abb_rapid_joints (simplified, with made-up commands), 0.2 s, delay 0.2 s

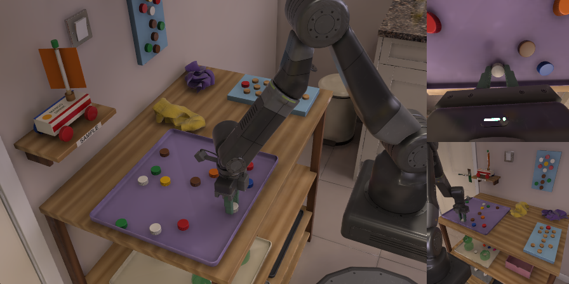R joints -34 44 101 0 36 31, 451 191 860, 0 0 -100, 5 -100 0, 29. Torso joints 482. Base. Camera 61 966 1750, 39 -69 -61, -89 -45 -6
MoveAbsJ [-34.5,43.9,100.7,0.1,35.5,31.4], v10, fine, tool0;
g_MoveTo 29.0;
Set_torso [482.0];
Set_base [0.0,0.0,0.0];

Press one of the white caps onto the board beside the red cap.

MoveAbsJ [-34.3,40.2,100.4,0.1,39.5,31.3], v150, fine, tool0;
g_MoveTo 0.3;
Set_base [-0.1,0.0,0.0];
